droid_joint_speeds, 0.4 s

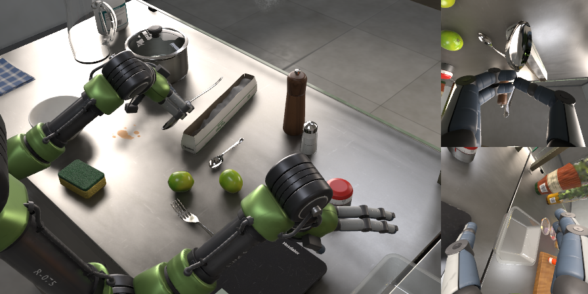R joints 26 13 115 19 -115 26, 587 -430 150, 70 -31 -65, 36 -63 69, 126, tips 0 -75 146, 12 74 147, -12 74 147. L joints -21 14 107 -42 -84 -85, 651 82 132, 59 -19 -78, 35 94 4, 0, tips 0 7 128, 12 -6 130, -12 -8 130. Torso joints 676. Camera -15 -760 916, 51 56 -65, 72 -69 -3

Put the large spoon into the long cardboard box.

[0.00, 0.00, 0.01, 0.00, 0.00, 0.00, 0.00, 0.000, 0.000, 0.000, 0.000, 0.000, 0.000, 0.000, 0.000, 0.000, 0.41, 0.60, -0.84, 0.70, -0.06, 0.44, 1.00, 0.000, 0.000, 0.000, 0.000, 0.000, 0.000, 0.000, 0.000, 0.000, 0.000]
